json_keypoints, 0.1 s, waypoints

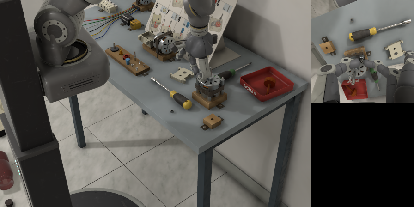R 505 -8 101, 0 0 -100, 17 98 0, 8, tips 0 -17 158, 30 119 162, 0 14 160, -30 118 162. Camera -217 -1133 1046, 34 70 -62, 88 -47 -4
{"arm": {"points": [505.1, -8.1, 220.9, 502.8, -22.0, 100.9, 507.8, 6.0, 100.9], "thumb": [0.0, -17.3, 158.2], "index": [30.3, 119.0, 161.8], "middle": [0.0, 14.3, 160.0], "ring": [-30.3, 118.4, 162.1]}}

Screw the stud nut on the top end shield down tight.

{"arm": {"points": [504.8, -8.9, 220.6, 510.4, -21.7, 100.6, 499.5, 4.3, 100.6], "thumb": [0.0, -16.8, 158.2], "index": [30.3, 123.2, 158.8], "middle": [0.0, 13.9, 159.9], "ring": [-30.3, 123.5, 158.4]}}
